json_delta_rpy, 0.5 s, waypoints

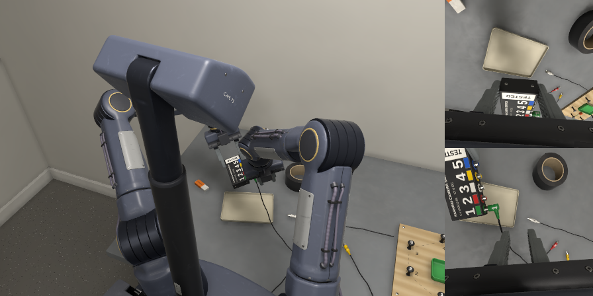R 458 90 220, 40 4 -91, 62 -75 24, 27. L 510 245 191, -6 -39 -92, 67 -69 25, 55. Base. Camera -306 -289 1030, 64 45 -63, 54 -84 -5

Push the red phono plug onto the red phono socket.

{"right": {"position": {"x": 8.7, "y": -115.5, "z": -54.2}, "rotation": {"roll": 10.1, "pitch": 4.0, "yaw": -29.9}}, "left": {"position": {"x": -8.6, "y": -29.9, "z": -6.1}, "rotation": {"roll": 1.3, "pitch": -18.3, "yaw": -12.8}, "grip": 0.41}, "base": {"forward": 0.1, "left": 0.0, "turn_left": 0.0}}
